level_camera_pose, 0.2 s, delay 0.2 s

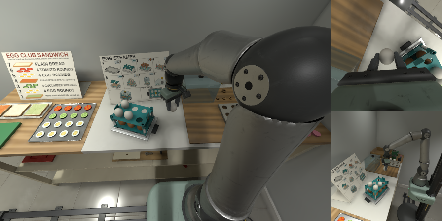R 35 468 430, 1 100 0, -81 1 -59, 42. Base. Head -2 49. Camera 627, 0 76 65, 100 0 0
R509617358501600500419501441042 B500500500 E500500

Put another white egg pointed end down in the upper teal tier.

R484615362500600500419500442038 E499500
